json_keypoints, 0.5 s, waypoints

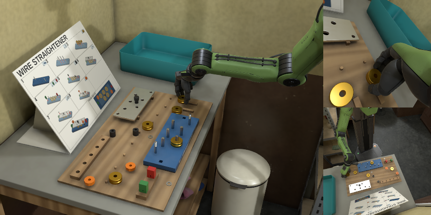R 463 -463 28, 0 0 -100, 41 -91 0, 42, tips 15 18 124, 24 76 126, 6 75 125, -10 40 66. Base. Camera 440 790 808, 7 -83 -55, -100 -9 2
{"arm": {"points": [463.3, -462.6, 147.6, 450.0, -434.3, 27.6, 475.5, -490.8, 27.5], "thumb": [15.0, 18.4, 124.1], "index": [23.7, 75.5, 125.6], "middle": [6.2, 75.3, 125.2], "ring": [-9.9, 40.0, 66.3]}, "base": [0.0, 0.0, 0.000]}

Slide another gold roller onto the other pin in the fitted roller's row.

{"arm": {"points": [463.3, -463.0, 147.2, 452.2, -439.5, 27.2, 473.3, -486.3, 27.1], "thumb": [15.1, 21.3, 124.7], "index": [23.7, 69.5, 125.6], "middle": [6.2, 66.1, 125.3], "ring": [-9.9, 40.1, 66.5]}}
